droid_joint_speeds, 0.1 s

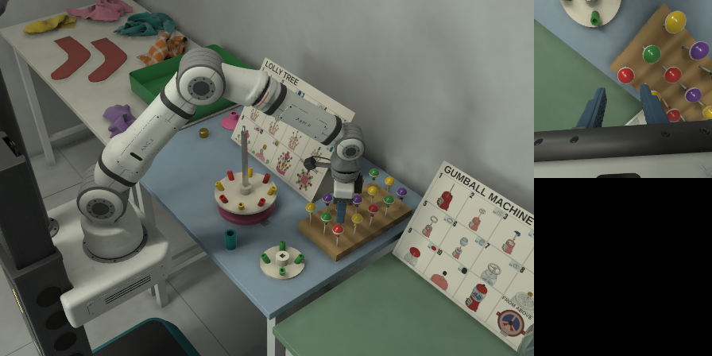R joints 35 34 91 2 55 8, 537 -331 165, 1 2 -100, 70 71 3, 43. Torso joints 469. Base. Camera -301 -1086 1191, 48 60 -64, 78 -62 0

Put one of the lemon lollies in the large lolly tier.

[-0.14, 0.23, -0.47, 0.38, 0.13, 0.02, 0.61, 0.000, 0.000, 0.000, 0.00]
